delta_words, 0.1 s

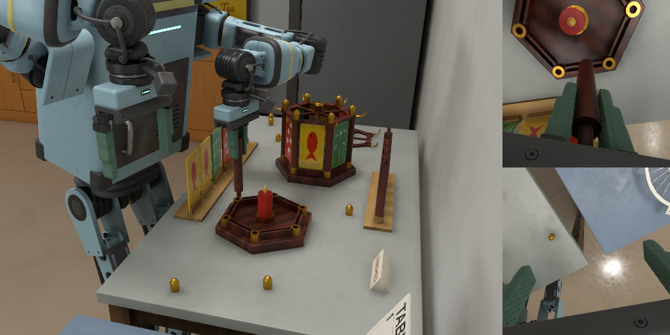R -172 318 736, 0 100 0, -54 0 -84, 110. L -30 481 1145, 2 100 0, -61 1 -79, 21. Base. Camera 690, 0 42 91, 100 0 0

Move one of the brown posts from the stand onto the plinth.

R right 0 tipaway 0 L left 26 down 24 near 27 ccw 2 close 21 B500500500
